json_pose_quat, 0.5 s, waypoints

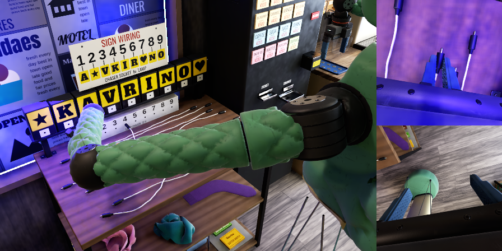R 508 -401 366, 0 0 -100, 0 -100 0, 110. L 837 639 33, -2 42 -91, 100 4 0, 13. Base. Camera -305 800 928, 71 -42 -57, -53 -85 -2
{"right": {"position": [0.508, -0.401, 0.366], "rotation": [0.001, 1.000, 0.000, -0.001], "gripper": 0.110}, "left": {"position": [0.837, 0.639, 0.033], "rotation": [0.157, -0.677, -0.703, -0.148], "gripper": 0.013}, "base": [0.000, 0.000, 0.000]}

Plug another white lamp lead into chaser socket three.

{"right": {"position": [0.507, -0.401, 0.366]}, "left": {"position": [0.841, 0.585, 0.077], "rotation": [0.122, -0.810, -0.545, -0.179], "gripper": 0.000}}
